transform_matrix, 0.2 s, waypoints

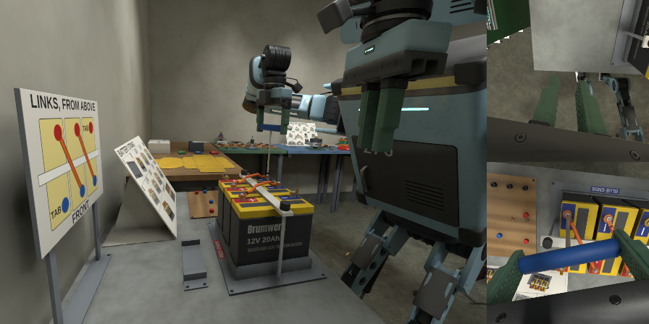R 355 -243 323, 0 0 -100, -16 99 0, 99. L 471 176 333, -1 0 -100, -34 -94 1, 20. Base. Camera 751 364 352, -44 -88 -19, -90 44 5
right matrix: -0.987 -0.162 -0.003 0.355 -0.162 0.987 -0.002 -0.243 0.003 -0.002 -1.000 0.323; gripper: 0.099
left matrix: 0.939 -0.343 -0.007 0.471 -0.343 -0.939 -0.004 0.176 -0.005 0.006 -1.000 0.333; gripper: 0.020
base: 0.000 0.000 0.000

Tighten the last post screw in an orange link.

right matrix: -0.875 -0.484 -0.002 0.354 -0.484 0.875 -0.003 -0.243 0.003 -0.001 -1.000 0.323; gripper: 0.089
